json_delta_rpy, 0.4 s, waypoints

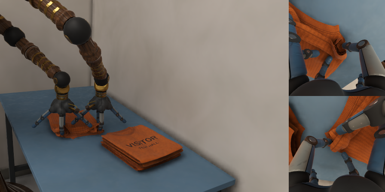R 369 -545 839, 7 7 -100, 75 66 10, 54, tips 0 -37 179, 146 0 158, 0 37 179, -145 0 159. L 211 -414 838, 7 6 -100, -80 -59 -10, 54, tips 0 37 179, 146 0 158, 0 -37 179, -146 0 157. Base. Camera -888 -1378 1489, 87 39 -30, 43 -90 7

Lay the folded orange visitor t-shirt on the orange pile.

{"right": {"position": {"x": 0.0, "y": 0.0, "z": -12.0}, "rotation": {"roll": 0.0, "pitch": 0.0, "yaw": -0.1}, "thumb": {"thumb_x": 0.0, "thumb_y": -0.1, "thumb_z": 0.0}, "index": {"index_x": 0.1, "index_y": 0.0, "index_z": 0.3}, "middle": {"middle_x": 0.0, "middle_y": 0.3, "middle_z": 0.2}, "ring": {"ring_x": -2.1, "ring_y": 0.0, "ring_z": -2.0}}, "left": {"position": {"x": 0.0, "y": 0.0, "z": -12.0}, "rotation": {"roll": -0.1, "pitch": 0.0, "yaw": 0.1}, "thumb": {"thumb_x": 0.0, "thumb_y": -0.2, "thumb_z": -0.1}, "index": {"index_x": -0.6, "index_y": 0.0, "index_z": -0.4}, "middle": {"middle_x": 0.0, "middle_y": -0.1, "middle_z": 0.0}, "ring": {"ring_x": 0.6, "ring_y": 0.0, "ring_z": 0.4}}, "base": {"forward": 0.0, "left": -0.2, "turn_left": 0.0}}
